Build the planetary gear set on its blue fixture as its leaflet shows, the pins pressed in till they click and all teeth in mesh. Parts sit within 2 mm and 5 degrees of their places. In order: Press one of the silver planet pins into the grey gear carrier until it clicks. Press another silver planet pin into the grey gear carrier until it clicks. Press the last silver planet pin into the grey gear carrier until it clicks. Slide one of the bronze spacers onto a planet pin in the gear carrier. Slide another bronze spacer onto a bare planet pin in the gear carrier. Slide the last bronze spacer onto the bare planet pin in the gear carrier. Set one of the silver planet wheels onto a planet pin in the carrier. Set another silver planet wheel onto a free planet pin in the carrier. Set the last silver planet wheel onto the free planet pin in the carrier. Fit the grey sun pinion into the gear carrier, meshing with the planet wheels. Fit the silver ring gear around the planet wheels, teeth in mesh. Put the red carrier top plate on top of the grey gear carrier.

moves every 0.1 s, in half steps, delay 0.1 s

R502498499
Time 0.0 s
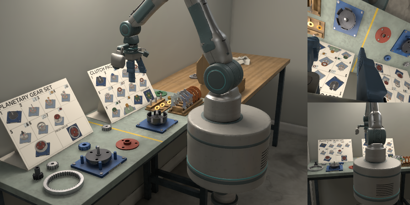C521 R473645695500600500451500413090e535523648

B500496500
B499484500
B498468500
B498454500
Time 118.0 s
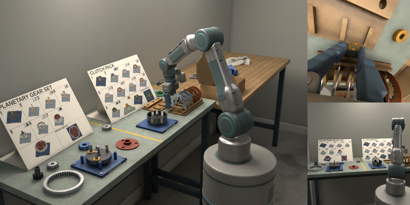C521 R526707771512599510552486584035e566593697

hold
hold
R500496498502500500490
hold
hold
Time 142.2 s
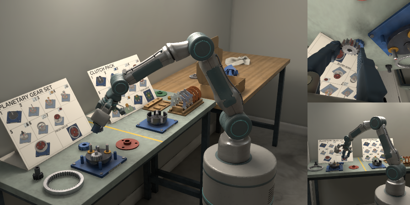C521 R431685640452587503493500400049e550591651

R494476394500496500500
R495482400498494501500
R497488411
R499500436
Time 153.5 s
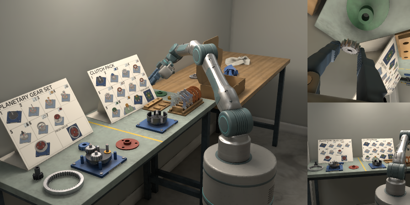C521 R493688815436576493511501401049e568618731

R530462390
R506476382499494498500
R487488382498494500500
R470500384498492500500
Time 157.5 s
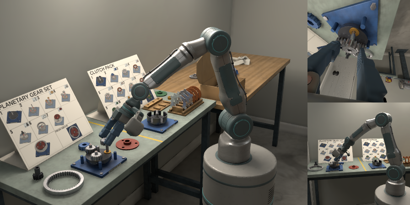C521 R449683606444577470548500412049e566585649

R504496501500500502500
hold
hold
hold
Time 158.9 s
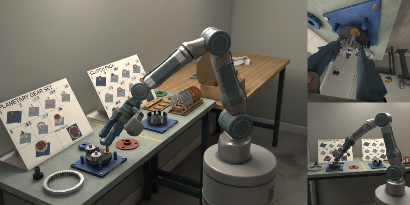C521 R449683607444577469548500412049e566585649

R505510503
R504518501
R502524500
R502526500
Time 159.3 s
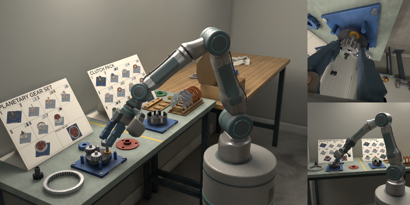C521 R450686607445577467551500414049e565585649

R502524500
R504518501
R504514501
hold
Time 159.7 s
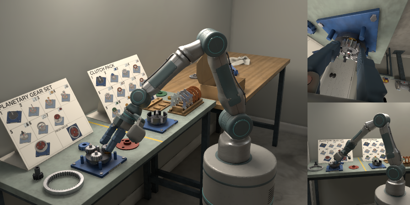C521 R450691607445577467551500414049e562586648

hold
hold
R501498502500500500510
R501498502500500500505
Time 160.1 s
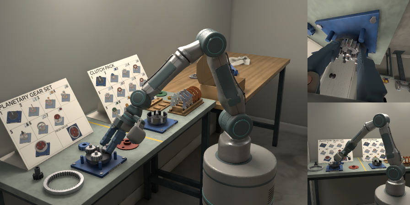C521 R450693607445577467551500414049e561586648

hold
hold
R504494501
R504478501
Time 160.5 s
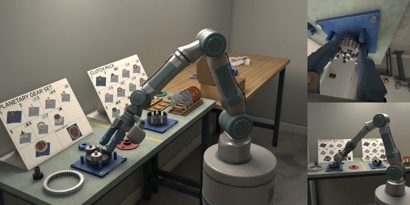C521 R450693607445577467551500414054e561587648

R502460499
R495444495
R480440491500502500500
R449450482
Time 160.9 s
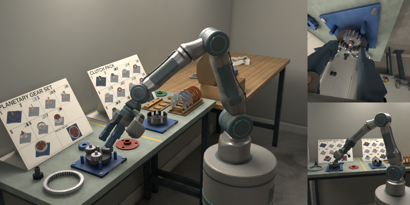C521 R449684606445577467551500414054e564585649

R421470471500504500500
R402490462500506498500
R397500459500508500500
R395506458500508500500
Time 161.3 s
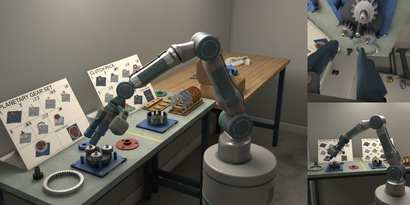C521 R432680600445578470548500412054e554589645

R395510458500508500500
R397514459500510500500
R397514459500510502500
R395514458500508502500
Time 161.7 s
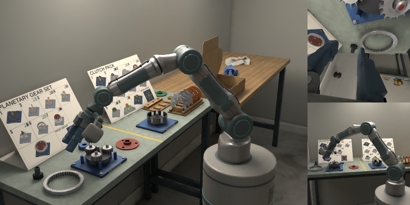C521 R410683591444579474542500409054e535601638

R394514460500506502500
R400516462500506502500
R410516464500506502500
R435514472
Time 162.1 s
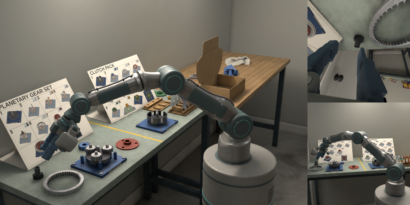C521 R389687583444579477538500407054e517620631

R461510482
R485500492
R497498497
hold
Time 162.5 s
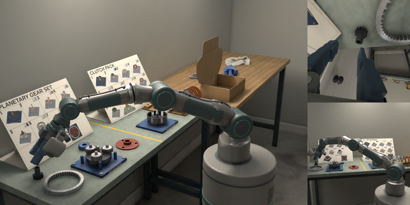C521 R381690580443579477537500407054e508636627

hold
R504496501500500500479
hold
hold
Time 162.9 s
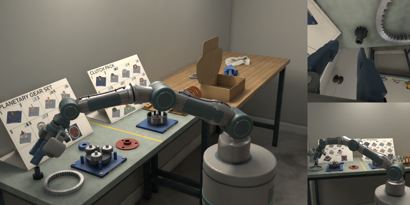C521 R381690580443579477537500407053e508636627

hold
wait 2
R509510498501496496500
R516524494502492490500
R514536495504492491500
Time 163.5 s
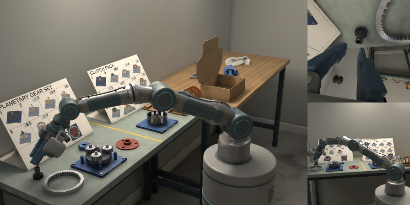C521 R381690579444579477538500407033e508637627

R509536498504494493500
R506530501
R503524503
R503512503
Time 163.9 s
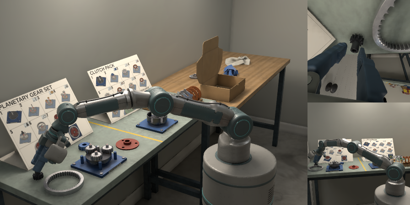C521 R382698579449583477542500409033e505642626

hold
hold
hold
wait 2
R506496501
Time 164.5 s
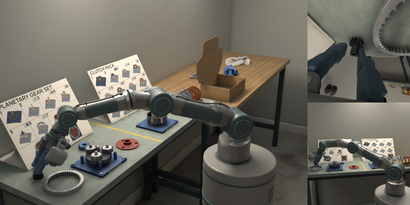C521 R382700579449583477542500409033e505642626

hold
hold
hold
R504496501500498500467
R504496501
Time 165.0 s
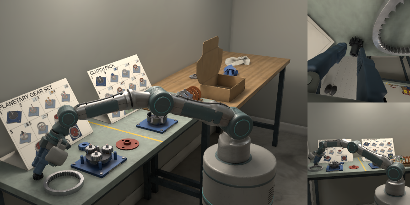C521 R383700579449583477542500409033e506641626

hold
hold
hold
hold
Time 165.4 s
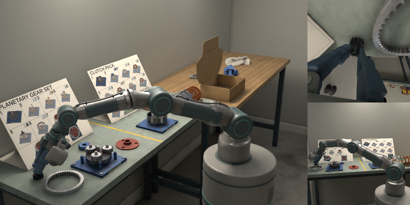C521 R383700579450583476543500410021e505642626

R504494501
R504482501
R506466501
R511456505
R520456509
R539460519
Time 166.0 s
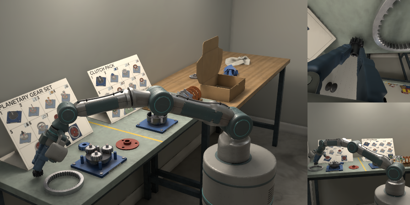C521 R383695579450583476543500410021e506640627

R563458529
R583456538500498500500
R595458543500496500500
R596464546500496498500
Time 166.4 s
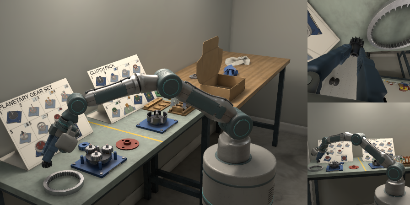C521 R394688584449583476543500410021e517621631

R598466546500496498500
R597466544500496498500
R598466544502496499500
R598470546502496499500
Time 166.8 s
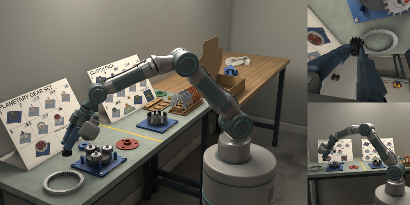C521 R413681593450582474546500411021e534602638

R596472546500496498500
R591478542500496498500
R579484537
R558498526
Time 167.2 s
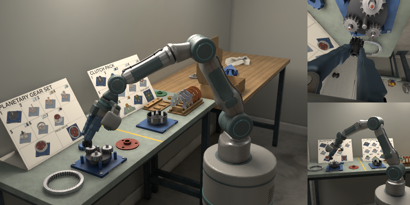C521 R432675603450582473548500412021e552590645

R534506514
R513508505
R505500503
hold
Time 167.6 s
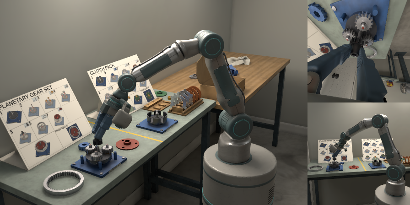C521 R440676606451583473548500413021e558588647

hold
hold
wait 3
R501502496
R500510492498500501500
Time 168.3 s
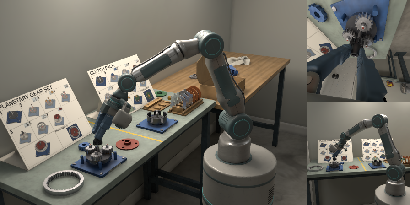C521 R440676607451583473548500413021e558587647

R501514494
R502514499
R504512501
R502518500
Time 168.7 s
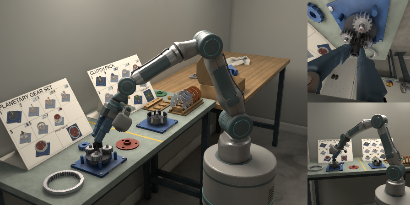C521 R440680605451583472548500412021e557588647

R502518500
R502518500
R502518500
R502518500
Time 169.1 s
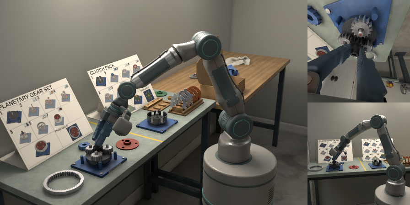C521 R440684605451583472548500413021e556589646

R502512500
R502508500
R502504500
hold
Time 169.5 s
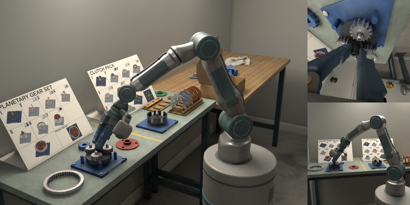C521 R440687605451583472548500413021e554589646

hold
R502498499500500500510
R502498499500500500507
hold
hold
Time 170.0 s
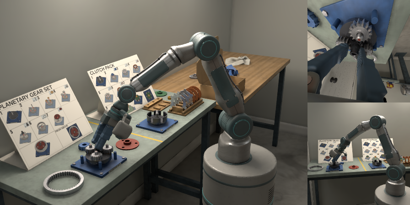C521 R440688605451583472548500412031e554589646

R504486501
R504470501
R503456497
R498454489
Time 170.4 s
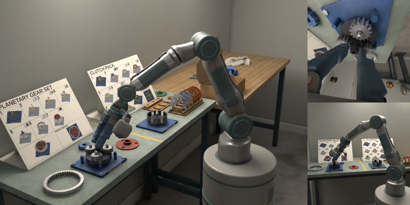C521 R440685605451583472548499412028e555589646

R489464467
R478482439500498498500
R469500414503494497500
R462512402503492497500
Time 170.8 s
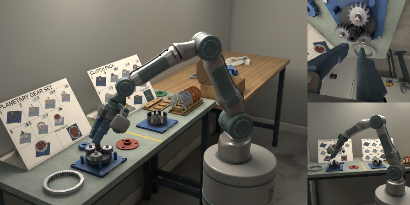C521 R437679598451583472549499413028e554590644

R461518396503492497500
R459522396501492496500
R461526396500492498500
R461530398500492498500
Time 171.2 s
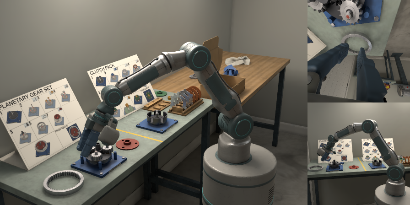C521 R429683577456585472554500416028e541598633

R465534405502492499500
R467542416500492498500
R476544439
R489540467500498500500
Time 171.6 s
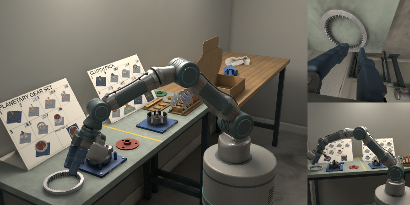C521 R421691558460587471558500419028e529612622

R498524489
hold
hold
hold
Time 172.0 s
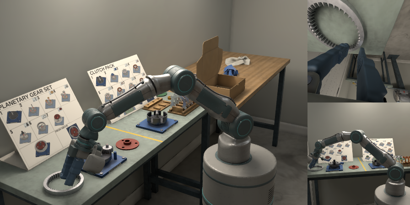C521 R419697553460587471559500419028e526617618

hold
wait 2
R509510498
R514522495500498502500
R512532495
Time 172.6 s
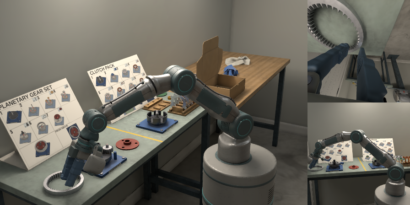C521 R420699553460587471559500419028e526617618

R507530498
R504528501
R501520502
R501510502
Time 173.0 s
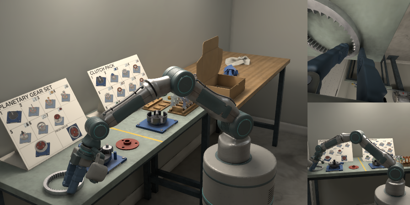C521 R421706552460587471559500420028e526618618

hold
hold
R502500500500500500472
hold
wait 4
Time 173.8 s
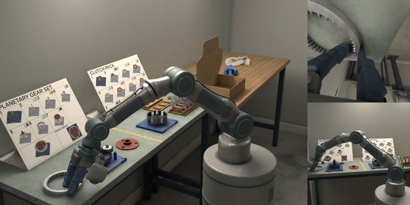C521 R421706552459586470559500420028e525618617

hold
hold
R504496501
R504484501
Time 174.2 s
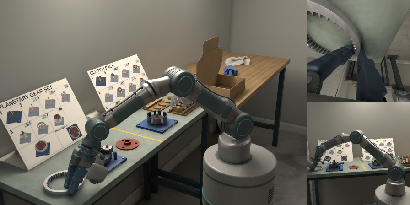C521 R421706552460586470559500420016e525618618

R504468501
R504446501
R504430509
R514418518503496505500
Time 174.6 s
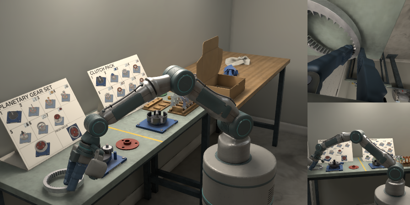C521 R421701552461587469559498420016e526617618

R524420528503492505500
R535424543503490503500
R542438555505488503500
R549446563505486503500
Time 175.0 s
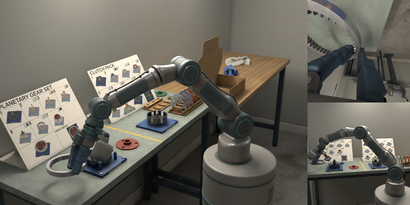C521 R426687559462586467564498423016e532609624

R554456566505486503500
R556464569505486503500
R558468569505486503500
R557472571505486503500
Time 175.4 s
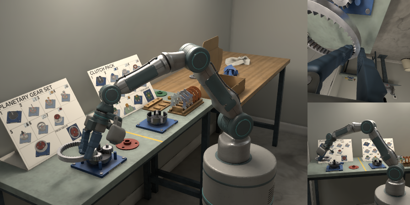C521 R436679572465586463571500430016e542598633

R557474571505486503500
R557478571505488503500
R552484566503490503500
R546490558503492503500
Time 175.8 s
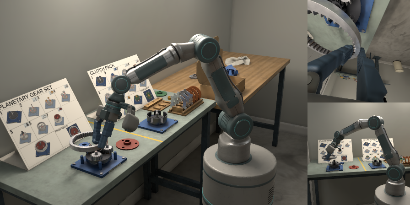C521 R447675586468586461578500437016e553590642

R536500546503494503500
R525508533
R516518520505498503500
R508526510
